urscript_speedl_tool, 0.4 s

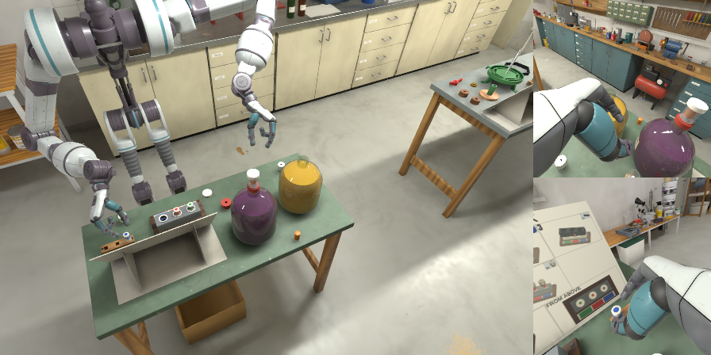R -573 1103 733, 59 76 -29, -44 0 -90, 22, tips 21 28 153, 22 88 155, 8 55 93. L -15 880 1004, -13 75 -65, -98 1 20, 23, tips 21 -27 154, 22 -88 155, 8 -54 93. Base. Camera 1185, 1 74 68, 100 -1 0

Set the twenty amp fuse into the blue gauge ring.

speedl(in_tool([-0.016, 0.008, 0.066, 0.00, 0.00, 0.00]), a=5) # right
rq_move(208) # right
set_thumb([0.000, 0.000, 0.000]) # right
set_index([0.000, 0.000, 0.000]) # right
set_middle([0.000, 0.000, 0.000]) # right
speedl(in_tool([0.000, 0.000, 0.000, 0.00, 0.00, 0.00]), a=5) # left
rq_move(204) # left
set_thumb([0.000, 0.000, 0.000]) # left
set_index([0.000, 0.000, 0.000]) # left
set_middle([0.000, 0.000, 0.000]) # left
set_base([0.000, 0.000, 0.000])
